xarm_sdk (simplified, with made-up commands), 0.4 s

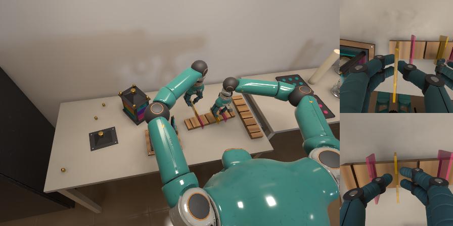R 496 -143 86, -1 1 -100, -5 100 1, 12, tips 0 -15 146, 12 14 146, -12 14 146. L 536 19 189, 1 0 -100, 2 -100 0, 0, tips 0 8 145, 12 -8 146, -12 -8 146. Base. Camera -37 334 953, 56 -19 -80, -28 -96 3
right.set_servo_cartesian([496.2, -143.5, 86.4, 179.5, -0.4, -177.0])
right.set_gripper_position(78)
right.move_thumb(0.0, -15.1, 145.6)
right.move_index(11.5, 13.7, 146.4)
right.move_middle(-11.5, 13.6, 146.1)
left.set_servo_cartesian([536.4, 19.2, 188.5, 179.9, -0.5, 1.3])
left.set_gripper_position(0)
left.move_thumb(0.0, 7.8, 144.6)
left.move_index(11.5, -7.9, 146.1)
left.move_middle(-11.5, -7.8, 145.9)
base.move(0.0, 0.0, 0.0)

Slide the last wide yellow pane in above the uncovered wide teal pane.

right.set_servo_cartesian([496.2, -143.1, 86.5, 179.5, -0.4, -177.0])
right.set_gripper_position(82)
right.move_thumb(0.0, -15.7, 145.6)
right.move_index(11.5, 13.7, 146.9)
right.move_middle(-11.5, 13.8, 146.1)
left.set_servo_cartesian([529.2, 44.4, 227.8, 179.6, -0.8, -13.8])
left.move_thumb(0.0, -19.5, 127.7)
left.move_index(11.5, 14.4, 134.5)
left.move_middle(-11.5, 12.9, 134.4)
base.move(0.0, 0.1, 0.0)
